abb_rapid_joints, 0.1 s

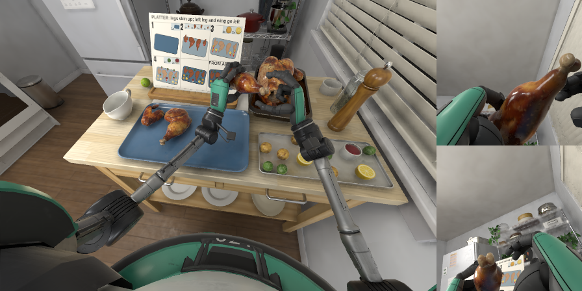R joints 5 17 -12 108 139 -23 -70, 513 -65 216, 45 89 -5, 56 -25 79, 65, tips 15 6 124, 24 87 126, 6 87 125, -10 40 66, -21 39 59. L joints 22 13 -34 85 31 38 8, 585 8 209, 80 -59 10, -9 -28 -95, 43, tips 14 -17 123, 23 -71 125, 7 -80 125, -10 -43 56, -22 -42 51. Torso joints 331. Base. Head 9 50. Camera 96 11 479, 59 10 -80, 15 -99 -1
T_ROB_R: MoveAbsJ [4.9,17.5,-12.1,107.6,139.0,-22.9,-70.1], vmax, fine, tool0;
T_ROB_R: g_MoveTo 65.2;
T_ROB_R: Set_thumb [15.3,6.5,124.5];
T_ROB_R: Set_index [23.7,86.7,125.6];
T_ROB_R: Set_middle [6.2,86.8,125.1];
T_ROB_R: Set_ring [-9.6,40.2,65.9];
T_ROB_R: Set_little [-21.1,38.8,59.3];
T_ROB_L: MoveAbsJ [22.0,12.6,-33.9,84.6,30.9,37.5,8.4], vmax, fine, tool0;
T_ROB_L: g_MoveTo 43.4;
T_ROB_L: Set_thumb [14.5,-16.8,122.7];
T_ROB_L: Set_index [23.3,-70.6,124.7];
T_ROB_L: Set_middle [6.9,-79.8,125.1];
T_ROB_L: Set_ring [-10.2,-43.4,56.1];
T_ROB_L: Set_little [-22.1,-41.8,51.5];
Set_torso [331.1];
Set_base [0.0,0.0,0.0];
Set_head [8.6,50.4];

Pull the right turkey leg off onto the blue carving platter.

T_ROB_R: g_MoveTo 64.9;
T_ROB_R: Set_thumb [15.1,6.6,124.4];
T_ROB_R: Set_index [23.7,86.5,125.6];
T_ROB_R: Set_middle [6.2,86.9,125.1];
T_ROB_R: Set_ring [-9.7,40.3,65.9];
T_ROB_R: Set_little [-20.9,38.7,59.3];
T_ROB_L: MoveAbsJ [22.2,21.2,-34.5,92.7,31.2,26.5,10.7], vmax, fine, tool0;
T_ROB_L: g_MoveTo 29.0;
T_ROB_L: Set_thumb [18.1,-56.1,111.0];
T_ROB_L: Set_index [20.9,-48.6,118.0];
T_ROB_L: Set_middle [5.3,-55.7,117.0];
T_ROB_L: Set_ring [-10.3,-43.2,55.8];
T_ROB_L: Set_little [-21.2,-41.0,51.9];
Set_base [-0.1,0.1,0.0];
